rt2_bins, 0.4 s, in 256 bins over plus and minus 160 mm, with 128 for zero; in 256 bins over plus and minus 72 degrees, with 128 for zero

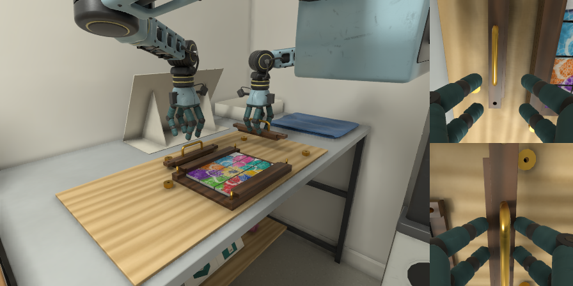R 400 -221 81, 0 0 -100, 0 -100 0, 24, tips 19 -20 130, 19 20 130, -19 20 131, -19 -20 130. L 483 30 108, 0 0 -100, -100 -3 0, 40, tips 18 28 131, 19 -28 131, -19 -28 131, -19 28 131. Base. Camera -76 490 332, 65 -68 -34, -72 -69 -1

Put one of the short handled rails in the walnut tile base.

0 89 181 128 128 128 128 235 128 128 128 128 128 128 128 128 128 128 128 128 129 128 128 128 128 127 163 128 128 128 128 128 128 128 128 128 128 128 128 128 128 128
